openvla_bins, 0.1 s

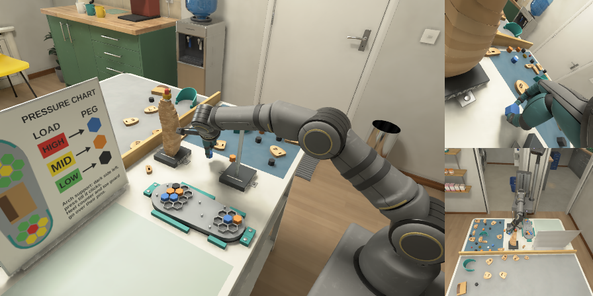R -44 14 926, -7 82 57, 26 -54 80, 8, tips 13 24 104, 14 54 105, 6 37 56. Base. Camera 596, 7 -81 -58

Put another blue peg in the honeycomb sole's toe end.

128 125 121 129 117 120 0 128 128 128 128 128 128 128 128 128 128 128 128
